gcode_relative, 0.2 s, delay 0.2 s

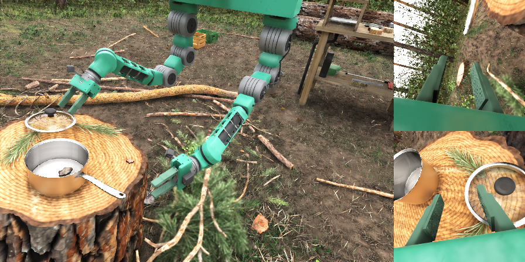R 656 -358 766, 78 -17 -60, -18 -98 3, 60. L 760 105 676, 95 -32 -6, -8 -6 -99, 42. Camera 1202 426 1252, -77 -34 -55, -45 89 7

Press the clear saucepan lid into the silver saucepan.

T1 G91 G1 X24.2 Y31.5 Z0.0 A0.0 B0.0 C3.0 S59.6
T2 G91 G1 X0.7 Y40.8 Z0.0 A0.0 B0.0 C3.0 S41.9
